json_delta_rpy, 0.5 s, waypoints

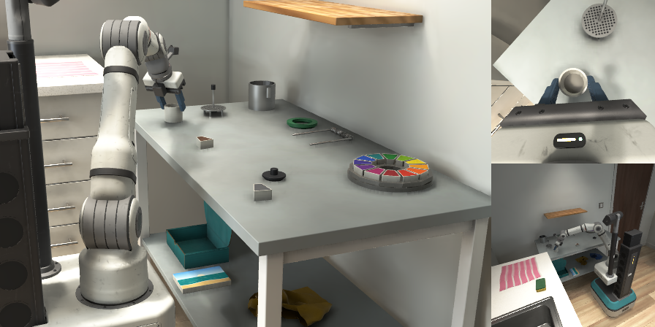R 384 602 53, 37 37 -85, 70 -71 0, 55. Base. Camera -192 -1280 498, 38 87 -31, 92 -40 1

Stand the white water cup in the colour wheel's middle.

{"arm": {"position": {"x": 12.2, "y": -78.9, "z": 60.0}, "rotation": {"roll": 0.7, "pitch": -0.4, "yaw": -5.4}, "grip": 0.45}, "base": {"forward": -0.2, "left": 0.0, "turn_left": 0.0}}
